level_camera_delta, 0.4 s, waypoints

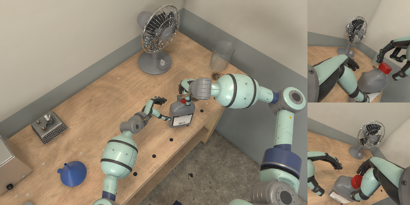R 146 819 578, 0 100 -1, -18 1 98, 56, tips 15 11 124, 24 82 125, 7 82 126, -10 40 66. L 68 884 561, 84 52 18, 21 1 -98, 83, tips 15 2 124, 21 -96 125, 4 -97 125, -12 -97 122. Camera 1043, 1 83 56, 100 -1 0

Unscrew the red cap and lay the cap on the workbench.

R501502504500500500485t500508500i500495500m500496499r500500500 L541517510500498500486t500488500i500508500m500506500r500507500
